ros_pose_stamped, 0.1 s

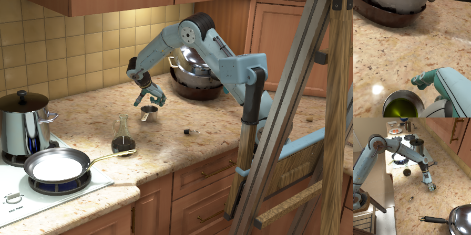R 864 -35 993, 34 1 -94, -25 -96 -10, 96, tips 15 -12 123, 23 106 124, 6 106 125, -10 40 66, -21 39 60. Camera -617 1159 1810, 67 -62 -42, -66 -75 6
pose: {position: {x: 0.8637, y: -0.0349, z: 0.9930}, orientation: {x: -0.976, y: 0.131, z: -0.171, w: 0.026}}
gripper: {position: 0.0960}
thumb: {thumb_x: 0.0150, thumb_y: -0.0123, thumb_z: 0.1230}
index: {index_x: 0.0232, index_y: 0.1055, index_z: 0.1243}
middle: {middle_x: 0.0061, middle_y: 0.1063, middle_z: 0.1253}
ring: {ring_x: -0.0097, ring_y: 0.0402, ring_z: 0.0664}
little: {little_x: -0.0210, little_y: 0.0388, little_z: 0.0600}

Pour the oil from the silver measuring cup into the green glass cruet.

pose: {position: {x: 0.8644, y: -0.0427, z: 0.9684}, orientation: {x: -0.976, y: 0.131, z: -0.171, w: 0.027}}
thumb: {thumb_x: 0.0149, thumb_y: -0.0120, thumb_z: 0.1231}
index: {index_x: 0.0226, index_y: 0.1056, index_z: 0.1243}
middle: {middle_x: 0.0054, middle_y: 0.1063, middle_z: 0.1253}
ring: {ring_x: -0.0098, ring_y: 0.0404, ring_z: 0.0662}
little: {little_x: -0.0204, little_y: 0.0381, little_z: 0.0604}
